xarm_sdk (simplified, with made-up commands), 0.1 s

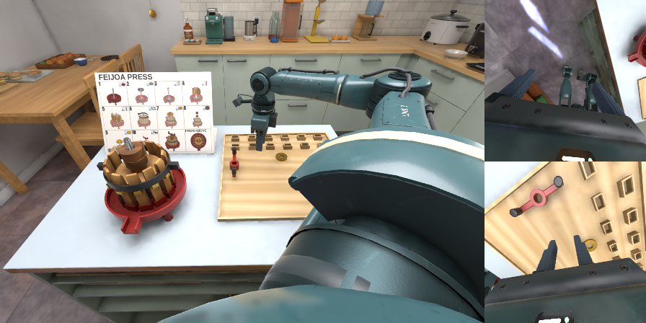R 399 -532 102, -1 -1 -100, 43 -90 0, 33. L 413 225 341, 0 0 -100, 0 -100 0, 110. Base. Head -50 41. Camera 84 -64 512, 49 -58 -66, -76 -65 0
right.set_servo_cartesian([398.6, -532.4, 102.1, 179.8, 0.5, 25.4])
right.set_gripper_position(256)
left.set_servo_cartesian([412.7, 225.4, 340.7, -180.0, 0.1, 0.0])
left.set_gripper_position(850)
base.move(0.0, 0.0, 0.0)
head.move(-49.8, 41.1)

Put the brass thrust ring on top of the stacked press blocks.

right.set_servo_cartesian([398.6, -533.0, 101.3, 180.0, 0.4, 25.4])
left.set_servo_cartesian([412.8, 225.4, 341.5, -180.0, 0.0, 0.0])
base.move(-0.1, -0.1, 0.0)
head.move(-49.7, 41.1)
